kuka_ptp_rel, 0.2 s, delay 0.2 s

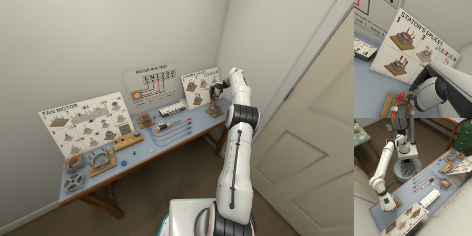R joints 19 52 43 7 64 -59, 865 -174 107, 1 0 -100, 97 25 1, 0, tips 21 51 176, 23 79 178, 9 64 89, -14 61 79, -31 60 72. Torso joints 371. Base. Head -1 42. Camera 26 153 664, 74 -2 -67, -2 -100 0

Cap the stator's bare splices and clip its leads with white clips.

PTP_REL {A1 0.00, A2 0.02, A3 0.04, A4 0.05, A5 -0.08, A6 -0.01}
SET_thumb({thumb_x -0.5, thumb_y -3.7, thumb_z 1.6})
SET_index({index_x -0.7, index_y 3.7, index_z 1.9})
